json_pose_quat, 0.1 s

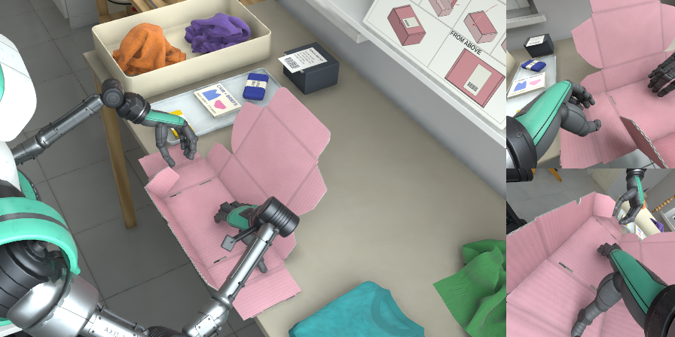R 493 -91 777, 1 2 -100, -9 100 2, 96, tips 15 -37 105, 21 130 107, 4 130 108, -13 131 104, -30 124 84. L 483 183 823, 1 -49 -87, -100 0 -1, 33, tips 15 -21 125, 21 -69 125, 4 -69 125, -13 -70 121, -28 -71 109. Base. Camera 80 -850 1871, 36 61 -70, 87 -50 1
{"right": {"position": [0.493, -0.091, 0.777], "rotation": [0.005, -0.047, 0.999, 0.010], "gripper": 0.096, "thumb": [0.015, -0.037, 0.105], "index": [0.021, 0.130, 0.107], "middle": [0.004, 0.130, 0.108], "ring": [-0.013, 0.131, 0.104], "little": [-0.030, 0.124, 0.084]}, "left": {"position": [0.483, 0.183, 0.823], "rotation": [0.176, 0.684, -0.683, 0.184], "gripper": 0.033, "thumb": [0.015, -0.021, 0.125], "index": [0.021, -0.069, 0.125], "middle": [0.004, -0.069, 0.125], "ring": [-0.013, -0.070, 0.121], "little": [-0.028, -0.071, 0.109]}, "base": [0.000, 0.000, 0.000]}

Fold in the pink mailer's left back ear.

{"right": {"position": [0.491, -0.095, 0.766], "rotation": [-0.002, -0.051, 0.999, -0.014], "thumb": [0.015, -0.036, 0.106], "middle": [0.006, 0.114, 0.117], "little": [-0.030, 0.125, 0.084]}, "left": {"position": [0.532, 0.207, 0.809], "rotation": [0.190, 0.698, -0.673, 0.153], "gripper": 0.031, "thumb": [0.015, -0.024, 0.125], "ring": [-0.013, -0.069, 0.121], "little": [-0.028, -0.072, 0.109]}}
